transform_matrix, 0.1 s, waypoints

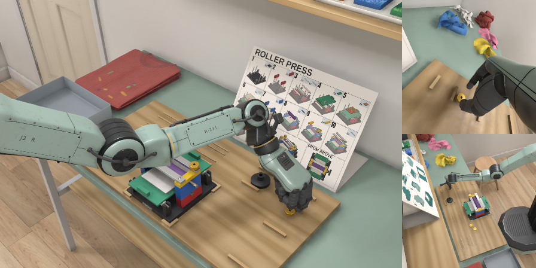R 784 -172 68, 0 -3 -100, 20 -98 3, 17, tips 19 31 149, 20 81 150, 8 52 90, -13 48 80. Base. Camera 174 -765 965, 40 67 -62, 84 -54 -4
matrix: 0.980 0.199 0.004 0.784 0.199 -0.979 -0.033 -0.172 -0.002 0.033 -0.999 0.068; gripper: 0.017; thumb: 0.019 0.031 0.149; index: 0.020 0.081 0.150; middle: 0.008 0.052 0.090; ring: -0.013 0.048 0.080
base: 0.000 0.000 0.000

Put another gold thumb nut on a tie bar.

matrix: 0.980 0.200 0.007 0.784 0.200 -0.979 -0.033 -0.170 0.001 0.034 -0.999 0.054; thumb: 0.019 0.030 0.149; index: 0.020 0.081 0.149
